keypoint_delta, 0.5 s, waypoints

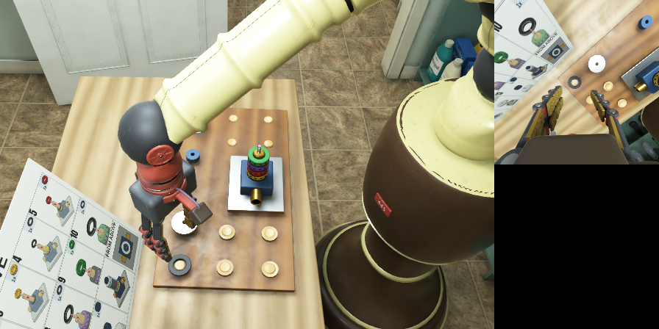R -102 716 379, 2 100 1, 64 -2 77, 61. Camera 864, 3 80 60, 100 -4 0

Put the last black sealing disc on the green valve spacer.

R498600496498498499498500499
